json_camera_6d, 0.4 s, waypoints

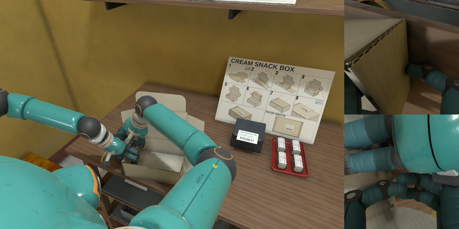R -170 112 871, -39 58 72, -88 -47 -9, 0, tips 0 -2 122, 12 2 125, -12 2 125. L -157 182 877, 47 60 65, -84 9 53, 10, tips 0 13 130, 12 -15 131, -12 -13 131. Base. Camera 676, -4 -80 -59
{"right": {"position": [-0.170, 0.112, 0.871], "rotation": [-0.289, 0.663, -0.691, -0.876, -0.474, -0.090], "gripper": 0.000, "thumb": [0.000, -0.002, 0.122], "index": [0.012, 0.002, 0.125], "middle": [-0.012, 0.002, 0.125]}, "left": {"position": [-0.157, 0.182, 0.877], "rotation": [-0.255, 0.795, -0.550, -0.844, 0.094, 0.527], "gripper": 0.010, "thumb": [0.000, 0.013, 0.130], "index": [0.012, -0.015, 0.131], "middle": [-0.012, -0.013, 0.131]}, "base": [0.000, 0.000, 0.000]}

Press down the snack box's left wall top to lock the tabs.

{"right": {"position": [-0.171, 0.117, 0.875], "rotation": [-0.288, 0.658, -0.695, -0.873, -0.478, -0.091], "gripper": 0.000, "thumb": [0.000, 0.000, 0.119], "index": [0.012, -0.001, 0.125], "middle": [-0.012, -0.001, 0.125]}, "left": {"position": [-0.157, 0.183, 0.878], "rotation": [-0.256, 0.793, -0.553, -0.844, 0.096, 0.527], "gripper": 0.010, "thumb": [0.000, 0.014, 0.130], "index": [0.012, -0.016, 0.130], "middle": [-0.012, -0.013, 0.131]}, "base": [0.000, 0.000, -0.001]}
